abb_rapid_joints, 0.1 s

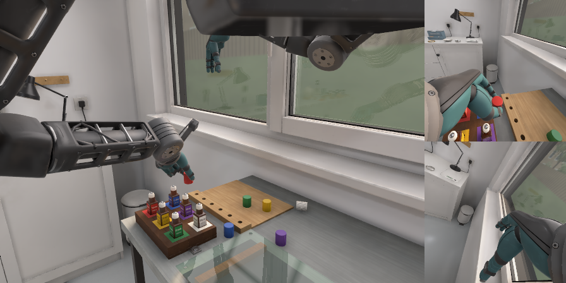R joints 58 8 -43 79 20 -90 39, 672 -45 421, 0 0 -100, 100 1 0, 96, tips 15 -12 123, 21 106 124, 4 106 125, -13 107 122. L joints -6 43 -46 117 -18 -45 109, 402 120 134, 24 -54 -81, -91 -41 0, 10, tips 15 -29 124, 15 -64 125, 6 -45 63, -10 -43 56. Torso joints 492. Camera -325 234 432, 93 -25 -27, -26 -96 -3
T_ROB_R: MoveAbsJ [58.0,8.3,-42.7,79.2,20.3,-89.7,38.8], vmax, fine, tool0;
T_ROB_R: g_MoveTo 96.0;
T_ROB_R: Set_thumb [15.0,-12.0,123.1];
T_ROB_R: Set_index [21.1,105.7,124.2];
T_ROB_R: Set_middle [4.0,106.3,125.3];
T_ROB_R: Set_ring [-12.5,106.7,121.6];
T_ROB_L: MoveAbsJ [-6.2,43.1,-45.8,116.8,-17.6,-45.4,109.1], vmax, fine, tool0;
T_ROB_L: g_MoveTo 10.5;
T_ROB_L: Set_thumb [14.8,-28.7,123.8];
T_ROB_L: Set_index [15.5,-63.8,124.9];
T_ROB_L: Set_middle [6.4,-44.6,63.2];
T_ROB_L: Set_ring [-9.9,-43.1,55.8];
Set_torso [491.7];

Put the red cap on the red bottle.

T_ROB_L: MoveAbsJ [-11.8,48.9,-39.6,119.9,-19.4,-46.2,116.6], vmax, fine, tool0;
T_ROB_L: g_MoveTo 0.0;
T_ROB_L: Set_thumb [16.1,-41.4,120.2];
T_ROB_L: Set_index [17.5,-51.4,121.2];
T_ROB_L: Set_middle [6.4,-44.1,63.5];
T_ROB_L: Set_ring [-9.9,-43.2,55.8];
